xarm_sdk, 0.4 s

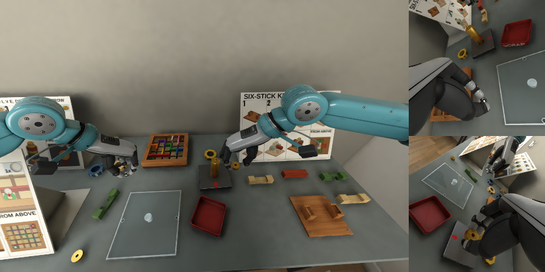R 402 -173 168, 0 0 -100, 35 94 0, 18, tips 15 29 124, 25 63 125, 6 62 125. L 466 145 150, -5 14 -99, -29 95 15, 4, tips 16 -33 124, 16 -59 126, 7 -44 68. Base. Head -14 41. Camera 179 -21 500, 73 -18 -66, -24 -97 0
right.set_servo_cartesian([401.5, -172.7, 167.7, 179.9, 0.2, 159.7])
right.set_gripper_position(160)
right.move_thumb(15.3, 29.5, 124.2)
right.move_index(24.5, 62.8, 125.4)
right.move_middle(6.3, 62.3, 125.4)
left.set_servo_cartesian([465.9, 144.9, 150.2, 171.3, -0.4, -163.1])
left.set_gripper_position(34)
left.move_thumb(15.6, -32.8, 124.2)
left.move_index(15.9, -59.0, 126.0)
left.move_middle(6.7, -44.2, 68.4)
base.move(0.0, 0.0, 0.0)
head.move(-14.1, 41.1)

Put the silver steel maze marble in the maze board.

right.set_servo_cartesian([401.3, -172.8, 168.0, 179.8, 0.2, 159.7])
right.set_gripper_position(29)
right.move_thumb(16.3, 39.7, 121.8)
right.move_index(23.8, 58.6, 124.3)
right.move_middle(6.3, 56.3, 122.4)
left.set_servo_cartesian([549.7, 123.5, 113.1, 160.1, 0.0, -179.2])
left.set_gripper_position(2)
left.move_thumb(15.4, -37.7, 123.7)
left.move_index(16.6, -54.1, 124.7)
left.move_middle(6.6, -44.1, 69.0)
base.move(0.0, 0.2, 0.0)
